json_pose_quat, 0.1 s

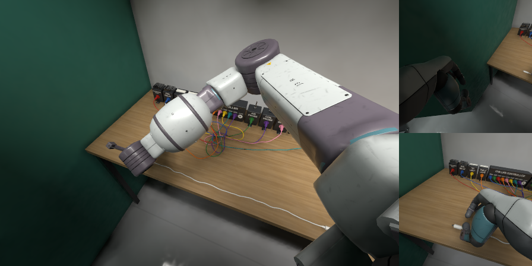R 664 -10 65, 33 28 -90, 64 -77 0, 6, tips 24 40 133, 27 77 135, 9 55 92. L 538 420 440, -14 -17 -98, -97 -20 17, 6, tips 24 -40 133, 26 -77 135, 9 -54 93. Base. Head -27 47. Camera 180 -36 656, 61 -31 -73, -45 -89 0
{"right": {"position": [0.664, -0.010, 0.065], "rotation": [0.076, -0.918, -0.332, -0.205], "gripper": 0.006, "thumb": [0.024, 0.040, 0.133], "index": [0.027, 0.077, 0.135], "middle": [0.009, 0.055, 0.092]}, "left": {"position": [0.538, 0.420, 0.440], "rotation": [0.108, 0.773, -0.625, -0.001], "gripper": 0.006, "thumb": [0.024, -0.040, 0.133], "index": [0.026, -0.077, 0.135], "middle": [0.009, -0.054, 0.093]}, "base": [0.000, 0.000, 0.000], "head": [-0.470, 0.821]}

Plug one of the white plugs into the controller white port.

{"right": {"position": [0.668, -0.006, 0.035], "rotation": [0.081, -0.917, -0.331, -0.206], "middle": [0.009, 0.054, 0.092]}, "left": {"position": [0.538, 0.419, 0.440]}, "base": [0.000, 0.000, -0.001]}
